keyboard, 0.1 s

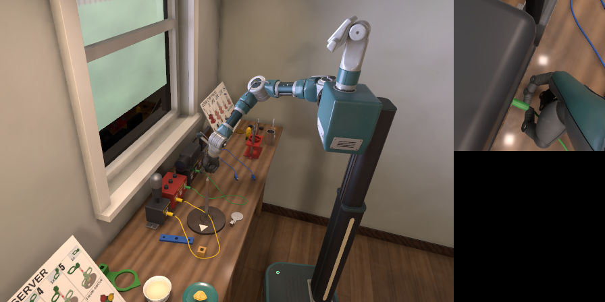R -75 967 1331, -46 78 -42, 24 57 78, 0, tips 16 36 105, 26 55 109, 6 45 63, -11 42 56, -22 42 51. Base. Camera 1006, 3 52 85, 100 -6 0

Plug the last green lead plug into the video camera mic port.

> d1 s1
